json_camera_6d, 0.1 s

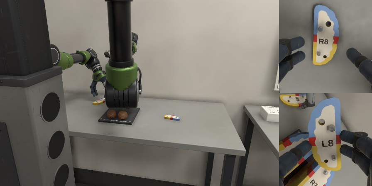R -114 -88 1060, -7 45 89, 63 -68 39, 40, tips 0 -29 145, 12 28 146, -12 28 146. L -238 10 1235, -1 95 32, 87 17 -47, 60, tips 0 39 146, 12 -38 147, -12 -37 146. Base. Camera 452, 0 -95 -32
{"right": {"position": [-0.114, -0.088, 1.060], "rotation": [-0.776, -0.587, 0.229, 0.626, -0.675, 0.390], "gripper": 0.040, "thumb": [0.000, -0.029, 0.145], "index": [0.012, 0.028, 0.146], "middle": [-0.012, 0.028, 0.146]}, "left": {"position": [-0.238, 0.010, 1.235], "rotation": [0.496, -0.277, 0.823, 0.868, 0.168, -0.467], "gripper": 0.060, "thumb": [0.000, 0.039, 0.146], "index": [0.012, -0.038, 0.147], "middle": [-0.012, -0.037, 0.146]}, "base": [0.000, 0.000, 0.000]}

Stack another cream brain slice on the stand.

{"right": {"position": [-0.121, -0.079, 1.049], "rotation": [-0.464, -0.735, 0.495, 0.883, -0.339, 0.324], "gripper": 0.025, "thumb": [0.000, -0.016, 0.141], "index": [0.012, 0.018, 0.144], "middle": [-0.012, 0.018, 0.144]}, "left": {"position": [-0.238, 0.010, 1.236], "rotation": [0.496, -0.277, 0.823, 0.868, 0.168, -0.467], "gripper": 0.060, "thumb": [0.000, 0.039, 0.146], "index": [0.012, -0.037, 0.147], "middle": [-0.012, -0.038, 0.146]}, "base": [0.000, 0.000, 0.000]}
